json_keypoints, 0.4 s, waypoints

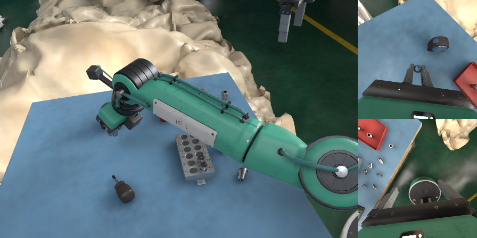R 603 27 219, 0 0 -100, 0 -100 0, 110. L 871 472 82, 56 -2 -83, -5 -100 -1, 19. Camera 388 816 545, 49 -61 -62, -82 -57 -7
{"right": {"points": [602.8, 27.7, 339.5, 602.5, 92.4, 219.3, 602.6, -37.6, 219.6]}, "left": {"points": [803.6, 474.6, 181.1, 870.3, 452.4, 81.8, 872.2, 491.8, 82.2]}}

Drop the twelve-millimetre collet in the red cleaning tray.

{"right": {"points": [602.7, 27.5, 339.4, 602.5, 92.4, 219.3, 602.6, -37.6, 219.5]}, "left": {"points": [803.5, 334.6, 184.8, 867.2, 309.3, 85.8, 871.9, 328.7, 85.9]}}
